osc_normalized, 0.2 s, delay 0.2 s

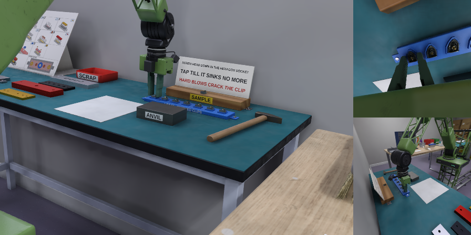R 945 161 16, 1 2 -100, -12 -99 -2, 24. Camera -124 -510 338, 84 46 -30, 49 -87 5

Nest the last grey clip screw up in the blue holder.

[-0.109, -0.076, 0.179, -0.012, 0.001, -0.001, -0.16]
